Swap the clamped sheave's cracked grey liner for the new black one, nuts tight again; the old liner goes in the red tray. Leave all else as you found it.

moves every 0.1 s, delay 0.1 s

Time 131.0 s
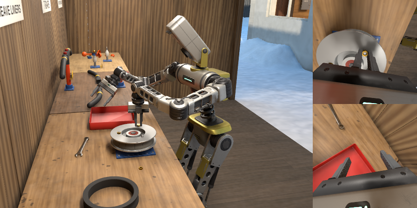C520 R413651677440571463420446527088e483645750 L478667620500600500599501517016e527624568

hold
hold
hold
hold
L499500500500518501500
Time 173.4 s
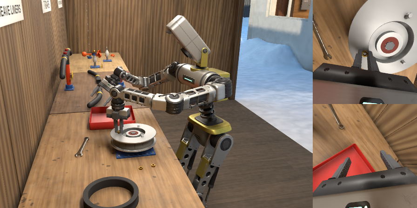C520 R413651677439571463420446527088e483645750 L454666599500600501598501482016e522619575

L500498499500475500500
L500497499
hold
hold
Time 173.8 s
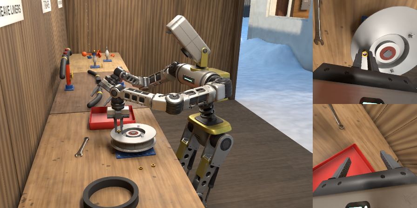C520 R413651677439571463420446527088e483645750 L454666598499600501599500512016e522619575

hold
L504490497500504500500
L511481493500511500500
L525485486500524500500
L538495480500537499500
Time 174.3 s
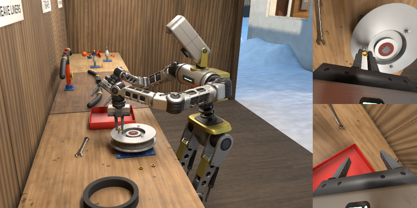C520 R413651677440571463420446527088e483645750 L456662597499600501600501504016e524617573

L544500476500543499500
L546500475500544500500
L546500475500545500500
L546501475500545499500
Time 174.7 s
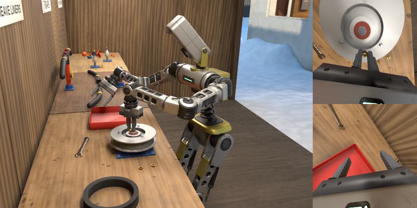C520 R413651677440571463420446527088e483645750 L473660587499600500585501447016e538619556

L546501475500545499500
L546500475500545499500
L546500475499545499500
L544504476500543499500
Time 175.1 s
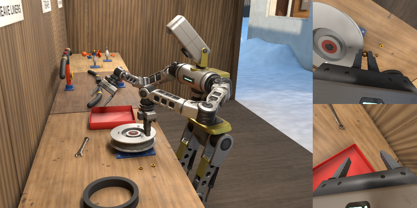C520 R413651677440571463420446527088e483645750 L493660575500600500533500406016e557619544

L537518480500537499500
L527532484500528500500
L515544491500515500500
L505548497500505500500
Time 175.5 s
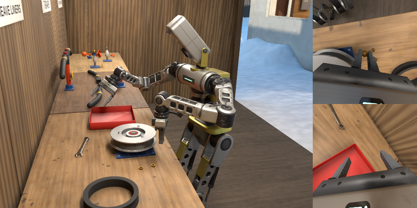C520 R413651677440571463420446527088e483645750 L509667566500600500479500402016e575621539

L500545500
L499537500
L500526500
L500516500500500500500
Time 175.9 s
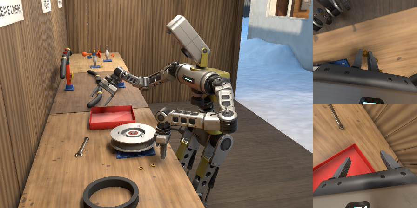C520 R413651677439571463420446527088e483645750 L511687565500600500474500403016e578627539

L500508500
hold
hold
hold
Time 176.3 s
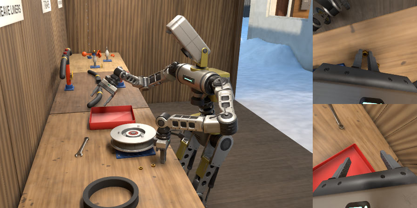C520 R413651677439571463420446527088e483645750 L511691565500600500474500403016e578629540

hold
L500499500500500500516
hold
L500500500
hold
R502500498500501500500 L500498500
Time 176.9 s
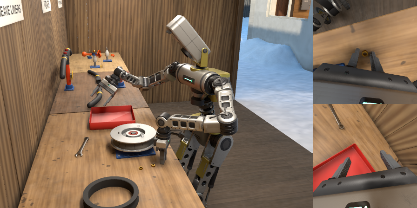C520 R413651677439571463420446527088e483645750 L511691565500600500474500403032e578629540

R509500489500505497500 L500488500
R518500477499510493500 L499476499
R525499467498515491500 L497465494498503503500
R530500462498517489500e482505455 L493457488495506508510
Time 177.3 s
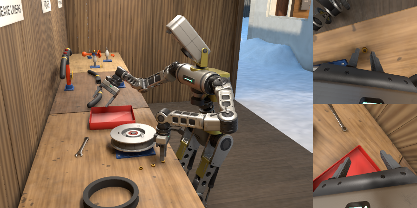C520 R418651670441574469420452536088e481646745 L510684565500600499474499404032e578627539

R532500460498517488500e480494456 L488457478491510513500
R532500460498518488500e479483459 L484461470488514518500
R532500460498518488500e481479458 L482464467487516520500
R533500459498518489500e484479457 L481466467487516521500
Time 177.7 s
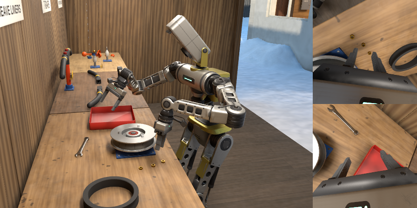C520 R432651653448583481426467558088e472644726 L504666555476596488460479411042e584620538

R533500459497518488500e488478456 L482468469487515520500
R533499459497518488500e492478456 L485471473488514517500
R533499459497517488500e495475457 L488478481492511513500
R533500459498517488500e499475457 L492486487495507509500
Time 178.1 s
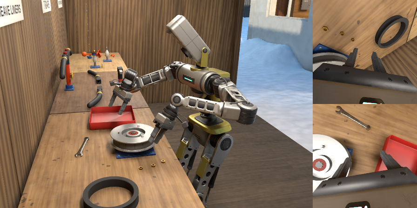C520 R446651634459591491440481578088e466634707 L497652542447583480452452427042e595616538

R533500459498518488500e503476458 L496493494
R533500459497518488500e506475459
R533499459497518489500e509475461 L500500500
R533501460498517488500e512474462
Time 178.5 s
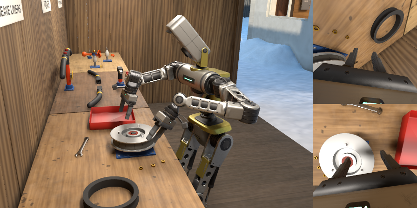C520 R460651616474596497461493592088e467623688 L495650540442579480451447431042e598615538

R529512465499515486500e512482471
R523523474500511485500e511494478
R513524486500506487500e506502489
R506520495500502491500e502506498
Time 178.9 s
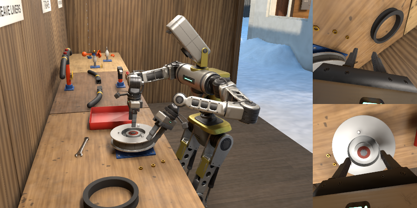C520 R472657602494600500479499598088e472616674 L495649540442579480452447430042e598615538

R501513500e500505499
R500505501500500498500
R500501501
hold
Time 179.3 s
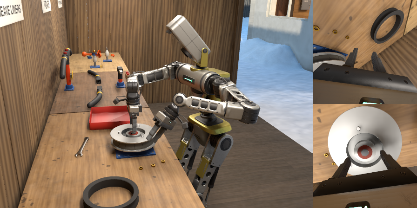C520 R472662602500600500480500598088e472618673 L495650540442579480452447430042e598615538

hold
hold
R500510500
R501519500
R501521500
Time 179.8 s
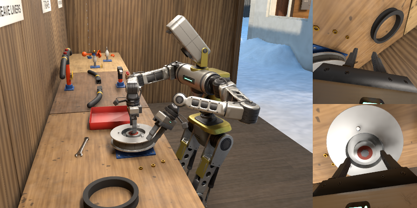C520 R472665602500600500480500598088e472618674 L495650540442579480452447430042e598615538

R500518500
R500515500
R500512500
R500506500
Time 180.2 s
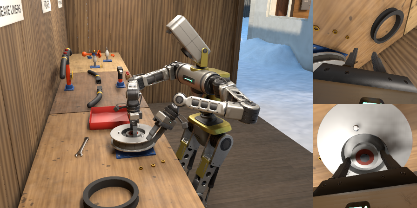C520 R473672602500600500480500598088e473623674 L495650540442579480452447430042e598615538

R500502501501500500522
hold
R500500500500501500500
hold
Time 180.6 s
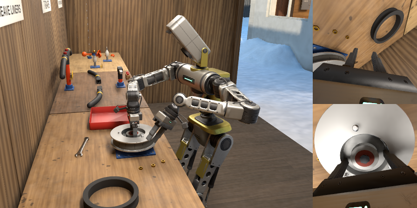C520 R473673602500600500480500598104e473623674 L495650540442579480452447430042e598615538

hold
R500491500
R500482500
R500473499
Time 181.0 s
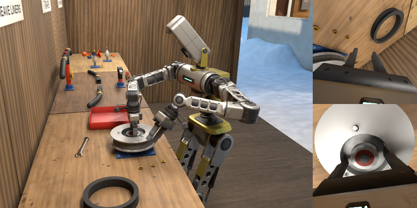C520 R473672602500600501481499598104e473623674 L495650540442579480452447430042e598616538

R501471500
R500470500
R499468501
R497464510e494477507
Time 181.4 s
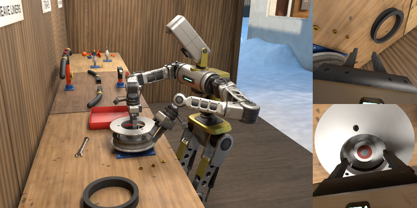C520 R472660602500600500481500598104e472618674 L495650540442579480452447430042e598615538

R494462521e489469519 Le501500500
R489472535e483473535
R486484545e482486544
R484490550e484487550
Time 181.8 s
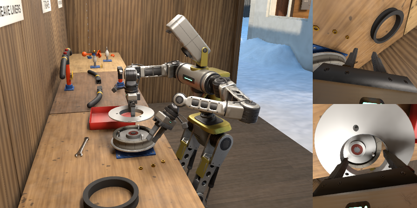C520 R469648614500600500481500598104e468607682 L495649540442579480452447430042e598615538

R484491551e488489550
R485489550
R485491551
R484490551
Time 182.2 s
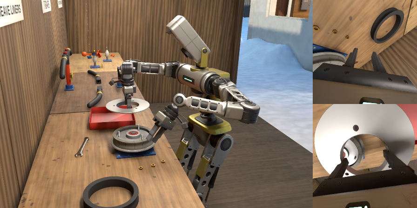C520 R463645635500600500481500598104e462604704 L495650540442579480452447430042e598616538

R485490550
R485490550
R484490550
R484490550
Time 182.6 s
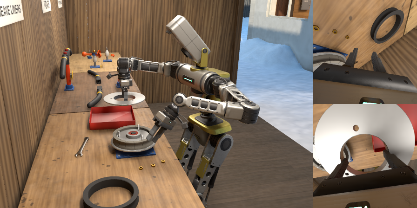C520 R456642658500600500481500598104e463604725 L495650540442579480452447430042e598615538

R485490550
R485491550
R485490549 L501500502499501500500
R485490549 L501502514498505499500
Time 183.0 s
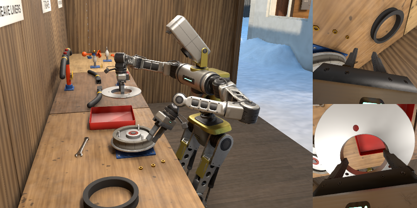C520 R450639680500600500481500598104e470605743 L495650540442579480451447431042e598615538

R485490549 L502504528497510497500
R484490550 L503506541495515495500
R484490550 L504506548494518494500
R485490549e520498523 L504507551494519494500
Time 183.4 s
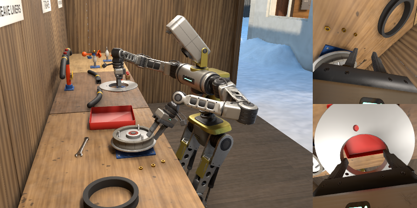C520 R443636702500600500481500598104e478606757 L496652554443581485438446444042e596616538

R486490548 L504507551495519494500
R486490545 L504507551495519494500
R487491541 L504507551494519494500e469503500
R491493529 L504507551494519494500e465501501
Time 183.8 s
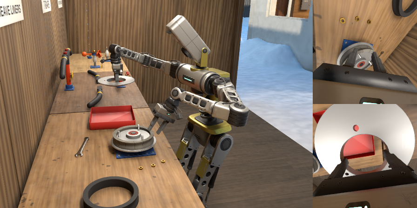C520 R437633722500600500481500598104e486606766 L498655576447585494420448469042e587618537

R495494518 L505507550495519494500
R497495511 L505510546495517494500
R497495508 L504513539496514495500
L503515524497509497500
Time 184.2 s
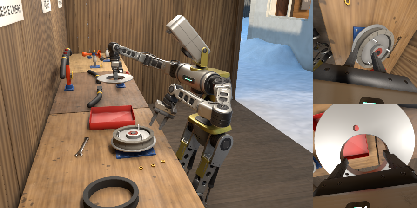C520 R435632731500600500481500598104e489606768 L501658597454589499411454496042e570620539

L502516509499504499500
L501511502
L500505500
hold
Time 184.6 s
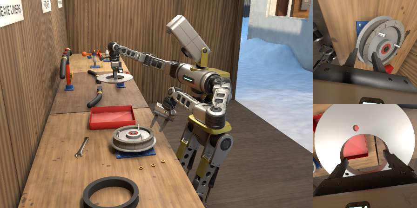C520 R435632731500600500481500598104e489606768 L501664602456590501410456502042e565623541

hold
L501500499
hold
hold
hold
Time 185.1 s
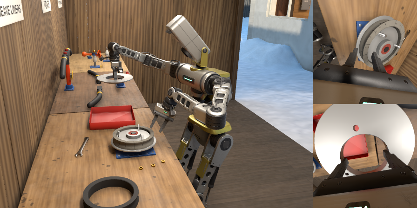C520 R435632731500600500481500598104e489606768 L501664601456590501410456502042e565623541

L497509500
L493517499500500499500
L492519499
L492516499
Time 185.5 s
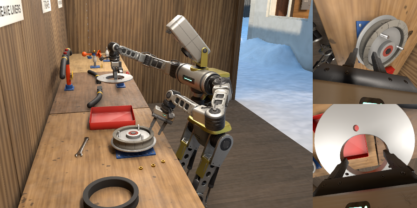C520 R435632731500600500481500598104e489606768 L499669601457590501410457502042e564625542

L494514500
L496511500
L498506500
hold
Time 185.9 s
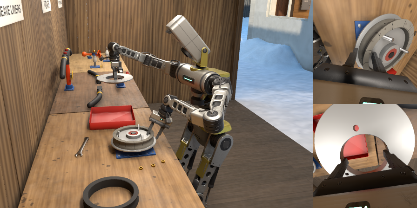C520 R435632731500600500481500598104e489606768 L496675601457590501410457502042e563628543

hold
L500499499500500500460
L500499499500500500460
L501500500500500500466
L501500500
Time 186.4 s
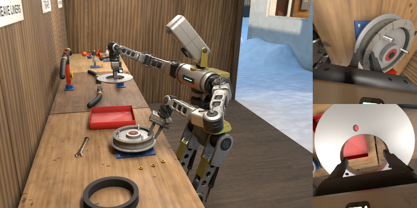C520 R435632731500600500481500598104e489606768 L496675601457590501410457502027e563628543

hold
hold
L500498500
L500495500500500499500
L500492500500500498500
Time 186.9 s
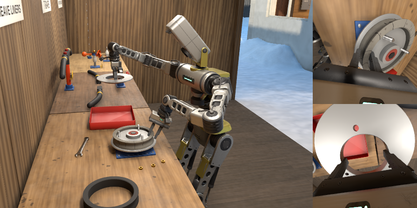C520 R435632731500600500481500598104e489606768 L496675601458591501409458502027e563628543

L498489500500500498500
L498487500500500497500
L498486499500500496500
L498484499500500496500
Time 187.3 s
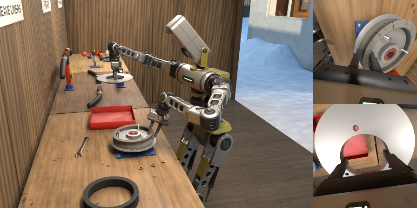C520 R435632731500600500481500598104e489606768 L496671601465594500406465502026e559626544

L498484500500500496500
L497485500500500495500
L496485500500500495500
L495484500500500495500
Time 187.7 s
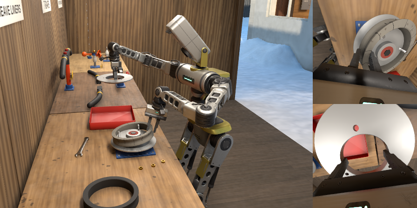C520 R435632731500600500481500598104e489606768 L495666601475597500403475502026e554622546

L495485500500500494500
L494486500500500494500
L494486500500500495500
L495488499500500497500
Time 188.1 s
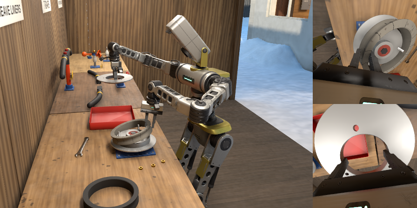C520 R435632731500600500481500598104e489606768 L492660601487599500401487503026e547618549

L496489499500500498500
L497489500
L499489500
L501489500500500504500
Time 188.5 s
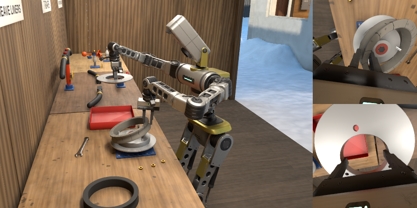C520 R435632731500600500481500598104e489606768 L491655601493600500400493503026e544616551

L502490500500500507500
L503492500500500508500
L504494500500500508500
L503496500500500507500
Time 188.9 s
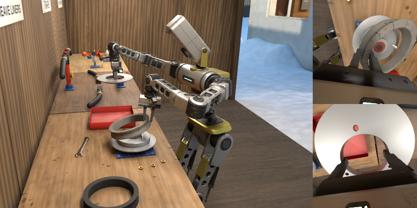C520 R435632731500600500481500598104e489606768 L491652601487599500401487502026e546614549

L502497500500500505500
hold
hold
L500498499500500502500
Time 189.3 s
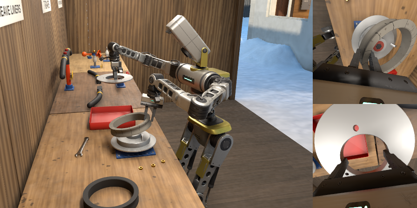C520 R435632731500600500481500598104e489606768 L492651602481598500402481503026e548614548

hold
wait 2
L502498500500500508500
L503498502500501514500
L500498509501503516500
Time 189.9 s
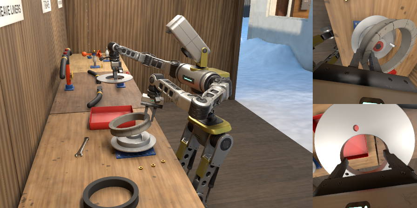C520 R434632731500600500481500598104e489606768 L492651601478597500403478503026e549615547

L493499519501504514500
L485499532500507509500e480500511
L479499542500510504500
L476499546500510502500
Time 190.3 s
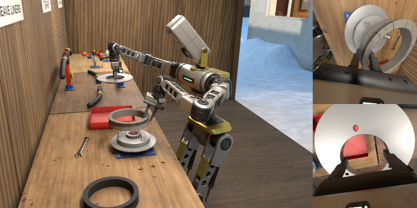C520 R435632731500600500481500598104e489606768 L489652609461592503408461508026e548616548

L476499546501510502500
L476498545501510502500
L476498545500510503500
L476499546500510503500
